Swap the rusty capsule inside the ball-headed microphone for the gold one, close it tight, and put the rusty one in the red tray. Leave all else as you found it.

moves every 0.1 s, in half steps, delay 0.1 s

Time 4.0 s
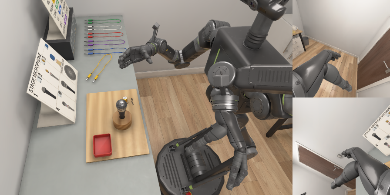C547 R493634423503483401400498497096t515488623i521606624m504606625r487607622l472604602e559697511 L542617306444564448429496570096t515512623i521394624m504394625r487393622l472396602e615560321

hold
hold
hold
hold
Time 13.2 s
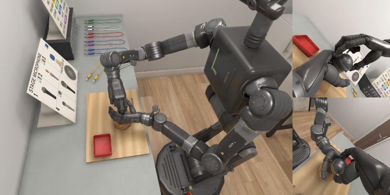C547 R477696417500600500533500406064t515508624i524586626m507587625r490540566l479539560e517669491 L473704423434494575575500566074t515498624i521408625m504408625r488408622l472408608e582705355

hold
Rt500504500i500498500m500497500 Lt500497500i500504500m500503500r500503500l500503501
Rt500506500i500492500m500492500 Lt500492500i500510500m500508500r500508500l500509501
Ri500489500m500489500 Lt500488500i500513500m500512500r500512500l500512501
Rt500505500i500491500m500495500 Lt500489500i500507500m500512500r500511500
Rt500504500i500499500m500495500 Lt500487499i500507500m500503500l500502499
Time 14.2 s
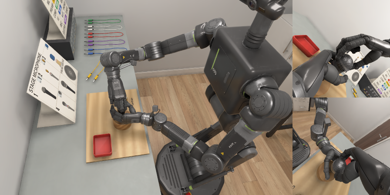C547 R477696417500600500533500406047t515516624i524578625m506577625r490540565l479539559e517669491 L473704423434494575575500566048t515485624i521422625m504421625r488421622l472420609e582705355

R502484499t505548480i497472492r500500497l501501497 L500498500t500490499i500506500m500503500
R501472498t504542485i497476494m500478492r500500497 L495498506t499510501i500495500m500497500e488496502
R501466498t503534490i497480496m500481495r500500497l500500498 L491496513i500497500
R502472499t502526494i498484497m500486496r500500497l500500498 L484496522
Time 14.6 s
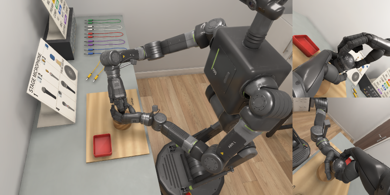C547 R477693417500600500533500406046t515517624i524578625m506577625r490540561l479540555e516668491 L472704424434494575575500566039t515479624i521426625m504424625r488422622l472421609e581704356

Rt501518497i499488499m501490498l500500498 L479498527
Rt501513498i499491499m501492498r500501497l500501498 L480498525
Rt500510499i498493499m501494499l500501498 L485498519
Rt501509499i498494499m500495499 L493498511
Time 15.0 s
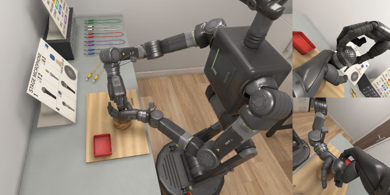C547 R477690417500600500533500406047t515515625i525577626m506576625r490540558l479540553e516667491 L468704429434494575575500566046t515484624i521423625m504423625r488422622l472421609e576703361

R503496497t501511499r499501499l500501499
Rt501519497i499491499m500493498r499502500
Rt502528494i499487498m500489497 Lt501500500
Rt502533492i499485497m500486496r500501500
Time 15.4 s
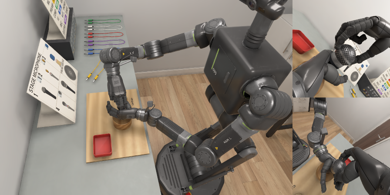C547 R477690417500600500533500406048t515513625i524576626m506576625r490542557l478541551e516667491 L467704429434494575575500566046t515484624i521423625m504423625r488422622l472421609e576703361

Rr500501499 Li500513500m500514500r500515500l500515500
Rt502530493m500487496 Li501520496m500519495r499521495l500521499
Rt502527494i498486497m500488496 Li500522494m500521492r500522493l501520498
Rt502525495i498488498m500489497 Li499522491m501520489r502521491l505518495
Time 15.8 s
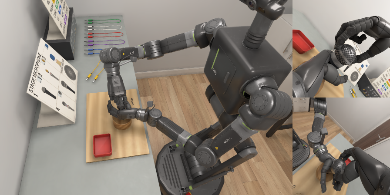C547 R477690417500600500533500406047t515514625i524576626m506575625r490543556l478541551e516667491 L467704429434494575575500566031t515484624i522438623m504437623r487438619l472437609e576703361

Rt502522496i498489498m500491498 Li498520489m501518487r503519489l506517493
Rt502521496i498490498m500492498 Li498519488m501517486r502517487l506516491
Rt502520497 Li498514488m500515485r502516486l506515490
Ri499491499 Li499511488m500513484r502514485l506513488
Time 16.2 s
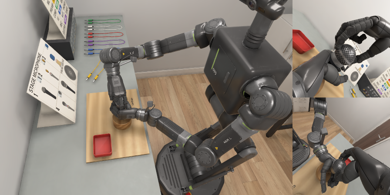C547 R477690417500600500533500406047t515514624i524576625m506575625r490543556l478541551e516667491 L467704429434494575575500566007t515484624i520463610m505460606r490461605l478457600e576703361

Rt501523496i499489498m500491498 Li501510487m500511483r502512484l505512487
Rt501526495i499488498m500490497 Li502508487m500507485r502509484l505509488
Li502505490m500503489r501504488l505508487
Rt501525495 Lt500499500i501501495m500500491r500501490l505507486
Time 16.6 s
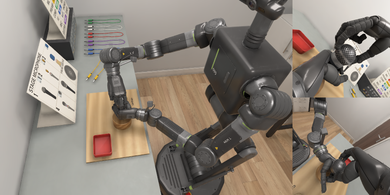C547 R477690417500600500533500406047t516514624i524576625m506575625r490543556l478541551e516667491 L467704429434494575575500566000t515484624i520474594m505472587r492476586l482471586e576703361

Li500499501m500498493r499499493l505506486
Lt500499500i499498496m501495497r499495497l502498495
Li498496497m500497494r499497494l502497497
Lt500501500i497495499m500497493r499497494
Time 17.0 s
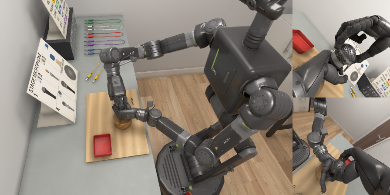C547 R477690417500600500533500406047t515514624i524576625m506575625r490543556l478541551e516667491 L467704430434493575575500566000t515483624i520474590m506469579r492474576l483476575e576703361

Li498495503m500498492r499498492l502499497
Li499497502m500497494r499497493
Li499498499m500496494r499497494l502499498
Li499498498m500496495r499496494l502498498
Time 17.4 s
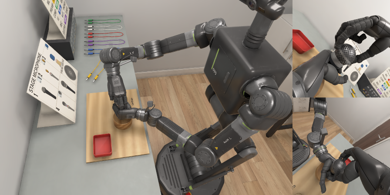C547 R477690417500600500533500406047t515514624i524576625m506575625r490543556l478541551e516667491 L467704430434493575575500566001t515484624i518468590m505466571r491470567l483474571e576703361

Li499497499m500496495r499496494l502498498
Lm500496495r499496495l501498498
Lm500496495r499496494
Lr499497493l501498498
Rt502524496
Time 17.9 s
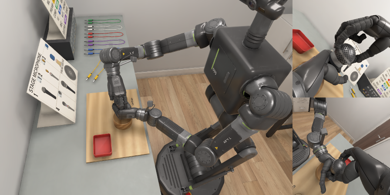C547 R477690417500600500533500406047t515514624i524576625m506575625r490543556l478541551e516667491 L467704430434493575575500566004t515484624i517466589m505465570r491467564l482472569e576703361

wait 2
R502496499500498500500t503528494i498486498m500488497
R501496498500496500500t504537490i497481496m500484495
R501496498500492500500t504538489m500483495
R501496498500488500500t504539488i498480495
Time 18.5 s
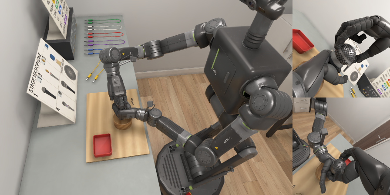C547 R477690417500600500536500407046t516515624i523576626m507575625r490543556l478541551e515667490 L467704430434493575575500566004t515484624i517465589m505465570r491468564l481471568e576703361

R503496497500480500500
R503498497501472502500
R503498497501462502500
R504496499500452500500
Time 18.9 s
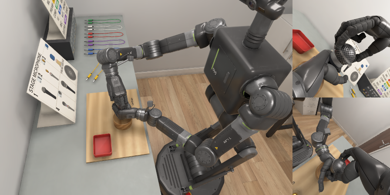C547 R477690417500600500549500413046t519515624i524577626m507575625r490543556l478541551e513664487 L467704430434493575575500566004t515484624i517465590m505464570r490467564l481471568e576703361

R506496498502436499500t498538488i497479495m499483494e473452460
R506498498502420499500e465426454 Lm500497493r500496495
R505498496500402500500t494537489e465404440 Lm501498492r500496494
R506496498500390500500e472400421 Lm501498490
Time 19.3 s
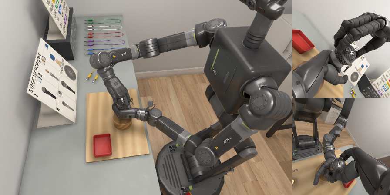C547 R478691417501600500588500452045t522515624i523577626m505574625r490543556l478541551e508652478 L467704430433493574574500567005t515484624i517465590m505463570r491466565l481471568e576703362

R504496499499380502500e483404409 Lm501499488r500497492
R504496501498380501500e494416410 Lm501499488r500497491l502499499
R504496501500382500500e503424420 Lm501499488r500497491l501499498
R502496501501384502500e503434434
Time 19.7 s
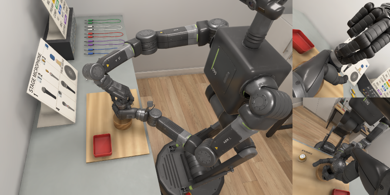C547 R478690417500600500598500520046t516516624i524577626m505576625r490543556l478541551e506634462 L467704430434493575575500566004t515484624i517465590m506465568r491467563l482471567e576703361

R502496501501382502500e505440455
R502498501500382500500e505436475
R502498501500380500500e505436488 Lm499494498r499494498l501499499
R503500503500380500500 Lm499493499r499494499l501498498
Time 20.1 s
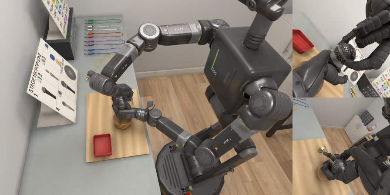C547 R478690417500600500545500589046t513516624i524577626m505576625r490543556l478541551e507621456 L467704430434493575575500566004t515484624i517465590m506465568r491468562l481470566e576703361

R503498503500380500500 Lm499493500r498494499
R503496503500382500500 Lm499495496l501498498
R501496502500382500500 Lm500497493r499497494
R501498502500382500500 Li500499499r500497493
